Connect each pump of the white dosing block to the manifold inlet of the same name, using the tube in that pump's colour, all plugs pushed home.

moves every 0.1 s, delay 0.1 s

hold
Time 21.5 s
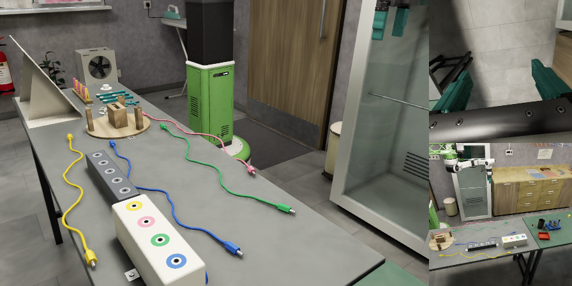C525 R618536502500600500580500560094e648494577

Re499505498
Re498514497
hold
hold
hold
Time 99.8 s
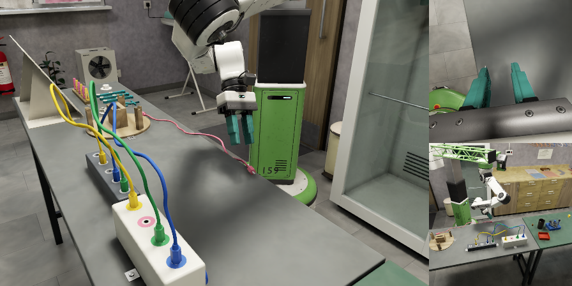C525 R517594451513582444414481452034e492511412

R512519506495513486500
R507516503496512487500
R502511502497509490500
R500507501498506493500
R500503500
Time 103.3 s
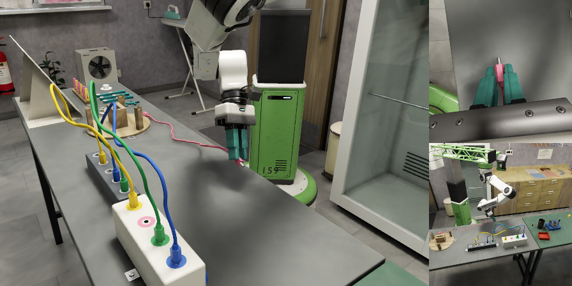C525 R511597437504586450425469441015e504500401

R484490476505489514500e541470481
R484490475505489515500e540470485
R484491475506489515500
R483491475506489515500
R484491475505488514500
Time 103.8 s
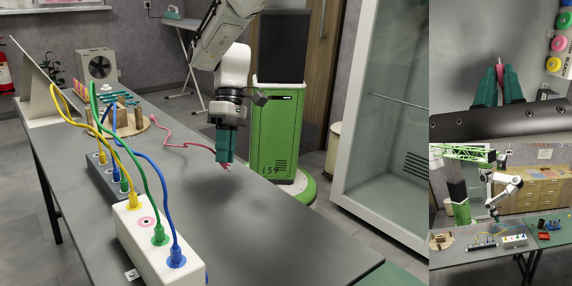C525 R502592424491590458449460424015e525484391

R484491476505488514500
R483492476505489514500
R483493475505489515500e534493498
R483492475505489515500
R484492476506488515500
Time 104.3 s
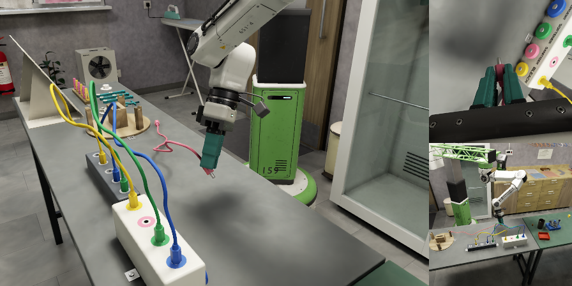C525 R492588410474589464481458411015e549478388

R483493476506488514500
R483494475505489514500
R483494475505489515500e525509501
R483494476505488515500e523513501
R482495476505488514500e522516500
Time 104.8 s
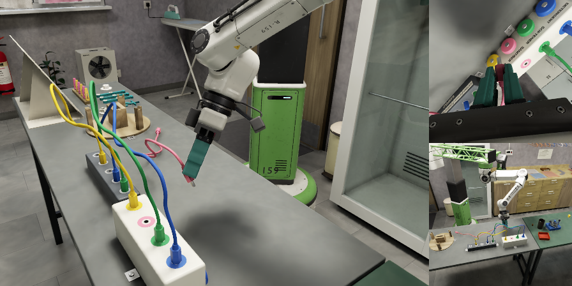C525 R484585398460585465508466406015e562480388

R482496475505489514500e519521501
R482498475505489515500e518524501
R482500477505489515500
R481502478505488515500
R482507480505488514500
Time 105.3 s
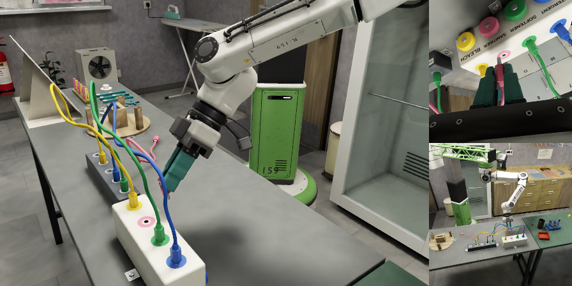C525 R474584385446576463535481408015e572491388

R484508484505488514500
R488509489505489514500
R492507494504492511500
R495504497502495507500
R498502499501497503500
